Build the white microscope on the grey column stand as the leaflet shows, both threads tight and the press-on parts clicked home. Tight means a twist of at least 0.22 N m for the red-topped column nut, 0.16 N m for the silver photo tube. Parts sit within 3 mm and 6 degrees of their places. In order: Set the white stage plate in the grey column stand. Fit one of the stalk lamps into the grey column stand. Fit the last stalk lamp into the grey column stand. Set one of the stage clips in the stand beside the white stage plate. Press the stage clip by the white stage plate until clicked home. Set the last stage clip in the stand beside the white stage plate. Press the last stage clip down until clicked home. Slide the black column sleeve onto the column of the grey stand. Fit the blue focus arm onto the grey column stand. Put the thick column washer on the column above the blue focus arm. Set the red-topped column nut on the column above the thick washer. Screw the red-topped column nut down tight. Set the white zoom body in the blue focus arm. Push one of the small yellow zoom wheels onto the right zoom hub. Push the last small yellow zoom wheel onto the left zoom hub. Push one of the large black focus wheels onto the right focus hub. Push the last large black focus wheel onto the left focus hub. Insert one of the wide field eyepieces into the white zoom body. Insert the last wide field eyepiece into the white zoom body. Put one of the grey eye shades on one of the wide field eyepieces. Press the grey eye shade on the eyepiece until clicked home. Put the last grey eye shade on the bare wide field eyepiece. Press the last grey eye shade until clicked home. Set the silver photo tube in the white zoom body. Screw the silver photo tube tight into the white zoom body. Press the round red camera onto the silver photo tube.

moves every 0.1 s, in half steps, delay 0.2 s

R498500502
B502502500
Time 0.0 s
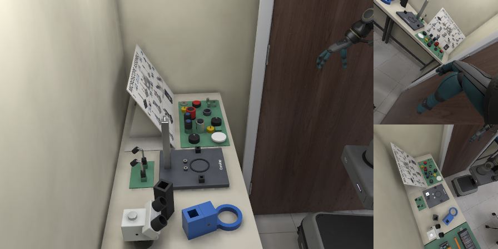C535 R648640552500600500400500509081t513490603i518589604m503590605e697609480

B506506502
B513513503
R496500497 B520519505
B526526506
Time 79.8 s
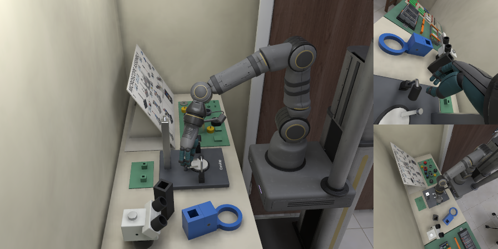C535 R503670446498600500452499412015t513526605i520553606m506553606e586598484

hold
R498490502e498488500
R498474502e498472500
R500456502e500456500
R500452502e500452500
R500460502e500460500
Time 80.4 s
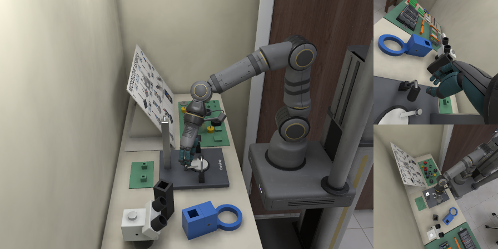C535 R503666446498600500453499412015t513526605i520553606m506553606e586594484

Re498476500
hold
hold
hold
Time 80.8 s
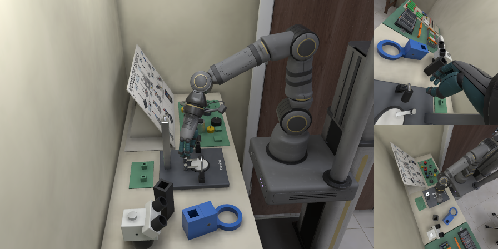C535 R503661446498600500453499412015t513526605i520553606m506553606e586589484

R500496500
R500488500e500490500
R500472500e500474500
R498458502e500458500
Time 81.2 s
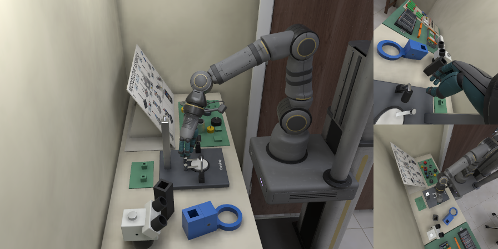C535 R503660446498600500452499412015t513526605i520553606m506553606e586588484

R498454502e498452500
R498464502e498462500
R500480502e500478500
hold
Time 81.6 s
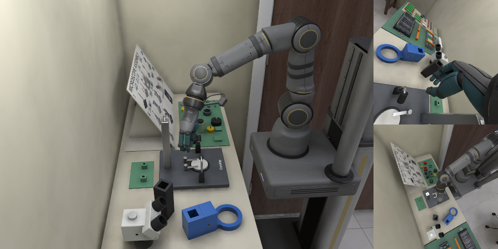C535 R503653446498600500453499412015t513526605i520553606m506553606e586581484

hold
hold
B500502500
B500511500
B500526500
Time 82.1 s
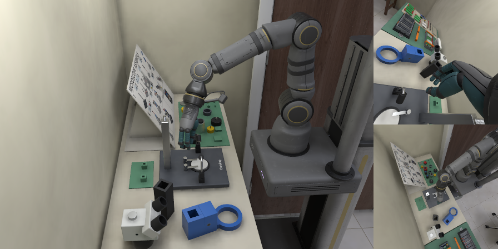C535 R503652446498600500453499412015t513526605i520553606m506553606e586580484

B501541500
R499500494500500500500 B501552500
B501557500
B500556501
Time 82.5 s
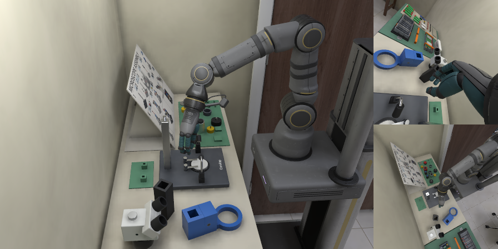C535 R503652434498600499453498412015t513526605i520553606m506553606e587580469

B500549501
B500537500
B501522500
hold
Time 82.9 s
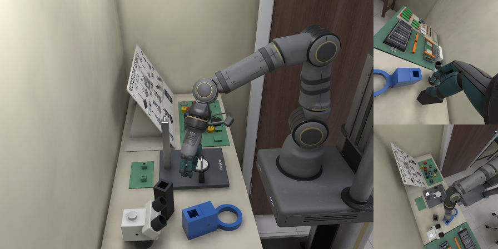C535 R504652410498600500453499412015t513526605i520553606m506553606e588580449

hold
hold
hold
hold
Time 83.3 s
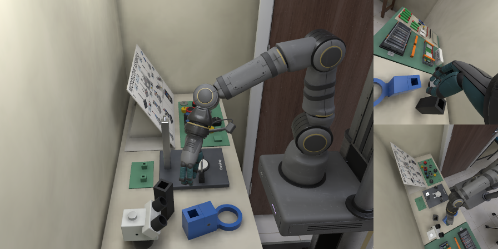C535 R504652409498600499453498412015t513526605i520553606m506553606e588580447

hold
hold
R500496502
R500482502e500484500
R500464502e500466500
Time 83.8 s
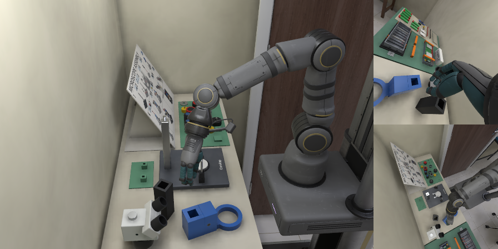C535 R504652409498600499453498412015t513526605i520553606m506553606e588580447

R498446500e500450500
R498438500e502446500
R498440500e502448500
R500444502e502450500
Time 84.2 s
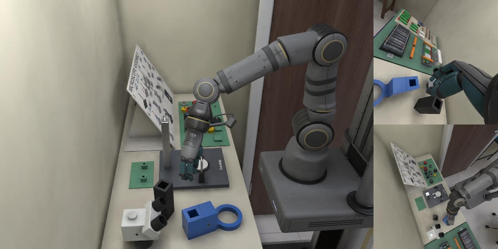C535 R504646409498600499453498412015t513526605i520553606m506553606e588573447

R500454502e500450500
R500466502e496452499
hold
hold
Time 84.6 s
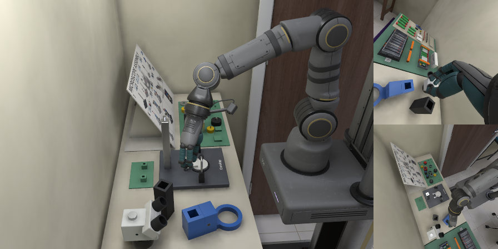C535 R504636408498600499453498412015t513526605i520553606m506553606e588564447

hold
hold
hold
R497506507497500493500
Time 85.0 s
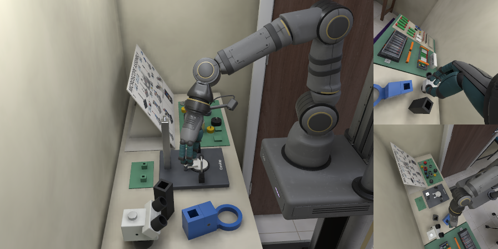C535 R504635409498600499453498412015t513526605i520553606m506553606e588562447

R491512513492500486500
R488520518486500477500
R486522522483500470500
R481524525480500464500
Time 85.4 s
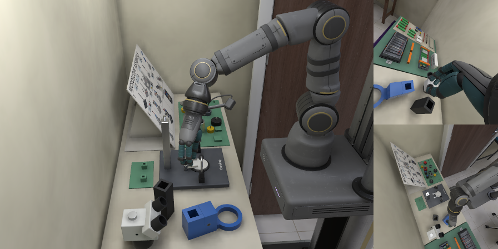C535 R504637410505600495453498412015t513526605i520553606m506553606e583563447

R477526526479500459500t499498500i500502500m500502500
R470526529478502457500t499493500i500507500m500507500
R466528528476502455500t500487500i500513500m500513500
R462528529476500455500t500483500i500516500m500517500
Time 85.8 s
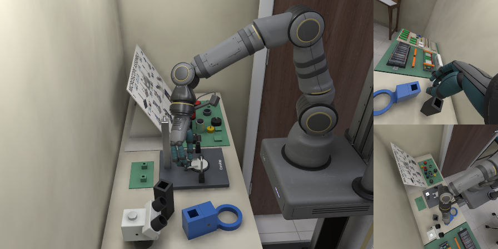C535 R500641414531593482452499412022t512522605i520557606m506557606e569567451

R458528529478500457500t500484500i500515500m500515500
R452528528479500459500
R448530525480502464500
R445534524485502473500
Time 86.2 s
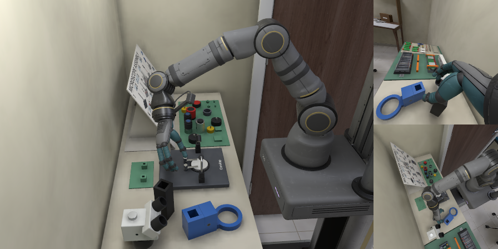C535 R494645418552580471452500412054t512506605i520573606m506573606e552578457

R441534523491500484500
R440536517495500493500
R439538513
R446540504
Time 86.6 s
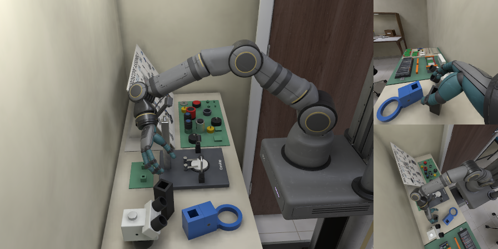C535 R484651422562571466452500412058t512504605i520574606m506574606e539594459

R458538498
R477534492
R494530491
R506524489
